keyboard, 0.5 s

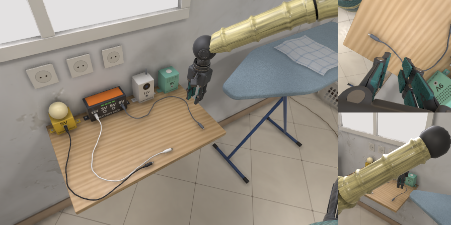R 146 641 694, -1 100 0, -76 -1 65, 28. Camera 752, 4 73 68, 100 -6 0

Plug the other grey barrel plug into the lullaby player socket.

> d103 f1 w15 e25
